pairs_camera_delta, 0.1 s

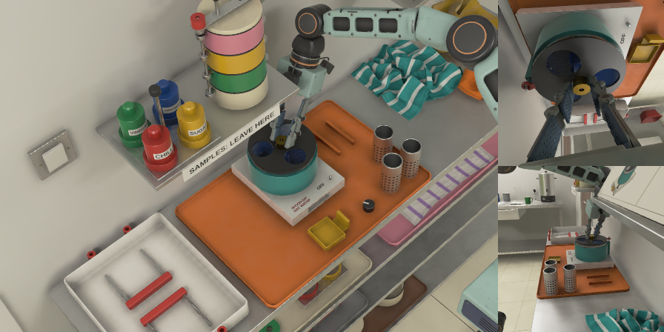R 80 -72 1727, -22 85 48, 80 44 -41, 28. Base. Camera 1474, -7 -62 -78

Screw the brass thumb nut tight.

position x=+1 y=+0 z=-2 rotation rx=+1.0 ry=+9.1 rz=+11.8 grip=-8 | base forward=+0 left=+0 turn_left=+0.0
